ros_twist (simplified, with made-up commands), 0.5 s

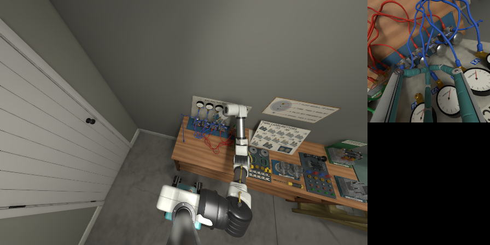R 703 -130 234, 33 16 -93, 83 42 36, 1, tips 0 -5 199, 10 3 200, -5 0 199. Base. Camera 42 10 1184, 49 13 -86, 25 -97 0

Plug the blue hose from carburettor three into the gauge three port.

twist: {linear: {x: 0.010, y: 0.000, z: -0.013}, angular: {x: 0.00, y: 0.00, z: 0.00}}
gripper: {position: 0.039}
thumb: {thumb_x: 0.000, thumb_y: 0.000, thumb_z: 0.000}
index: {index_x: 0.000, index_y: 0.000, index_z: 0.000}
middle: {middle_x: 0.000, middle_y: 0.000, middle_z: 0.000}
cmd_vel: {linear: {x: 0.000, y: 0.000}, angular: {z: 0.000}}
